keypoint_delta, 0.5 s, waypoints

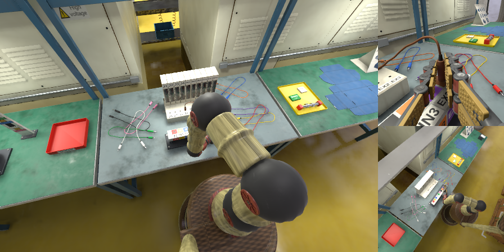R 219 782 520, 68 9 73, 73 0 -68, 12. Base. Camera 927, 0 85 52, 100 0 0

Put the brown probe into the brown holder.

R502494502502510496494510503 B500501500
